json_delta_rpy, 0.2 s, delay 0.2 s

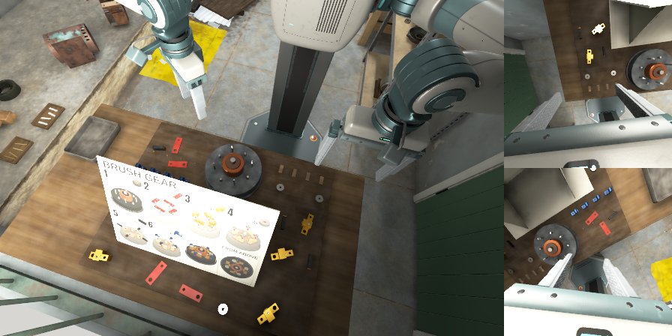R 498 -251 251, -1 0 -100, -63 -78 0, 74. L 580 162 276, 0 0 -100, 0 -100 0, 128. Base. Camera 867 -1 746, -42 -9 -90, -28 96 3

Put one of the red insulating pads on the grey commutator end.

{"right": {"position": {"x": 16.5, "y": -13.2, "z": -32.7}, "rotation": {"roll": 0.2, "pitch": -0.3, "yaw": -23.1}}}
